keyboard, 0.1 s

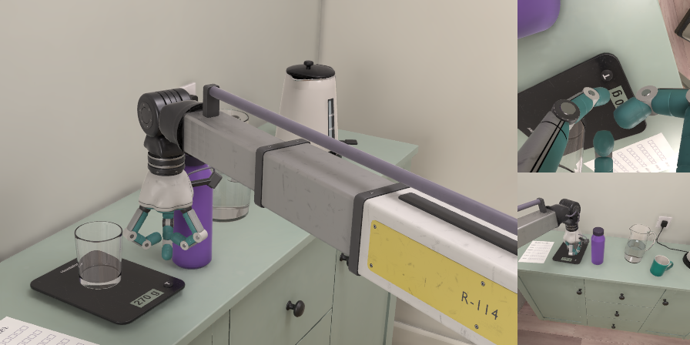R -132 651 1281, 0 100 0, 2 0 -100, 10, tips 0 -1 148, 17 10 108, -17 10 108. Camera 730, 1 37 93, 100 -3 0

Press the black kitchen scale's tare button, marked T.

> r10 x1
